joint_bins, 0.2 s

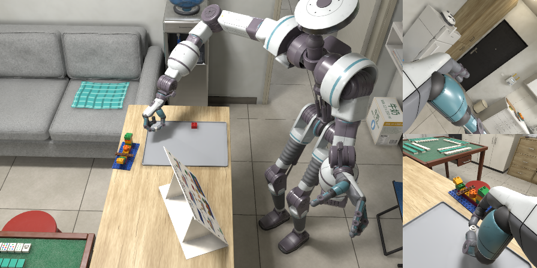R joints 65 79 -80 99 74 -17 43, 633 -464 76, 6 44 -89, 99 -16 -1, 2, tips 24 41 133, 27 72 136, 9 55 79. L joints 32 17 35 138 -11 -78 94, 542 621 524, 96 22 -16, 22 -98 0, 119, tips 21 14 152, 30 -130 154, 6 -130 154. Torso joints 518. Base. Camera 1315 1076 1616, -39 -62 -68, -85 53 0

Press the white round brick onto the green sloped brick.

138 115 135 105 184 112 65 0 128 128 128 128 128 128 128 128 128 128 128 128 128 128 128 128 255 128 128 128 128 128 128 128 128 128 128 128 128 128
